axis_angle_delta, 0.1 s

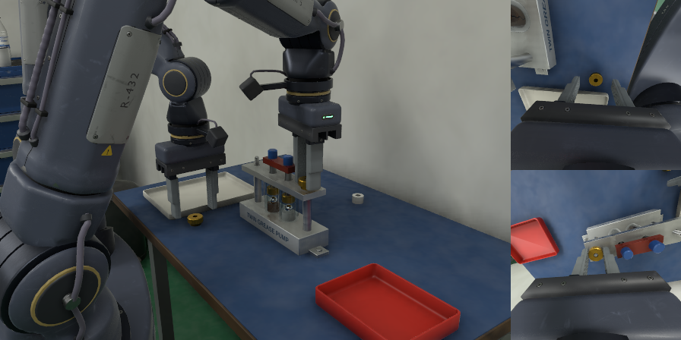R 429 -64 117, 0 0 -100, -4 100 0, 27. L 282 90 36, -1 0 -100, -97 -22 1, 60. Base. Camera 130 -674 367, 31 89 -33, 94 -34 -3

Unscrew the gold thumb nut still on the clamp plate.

right position: 0.0 0.0 0.0; rotation: 0.00 0.00 1.00 17.0; gripper: 1.6
left position: 0.0 0.0 0.0
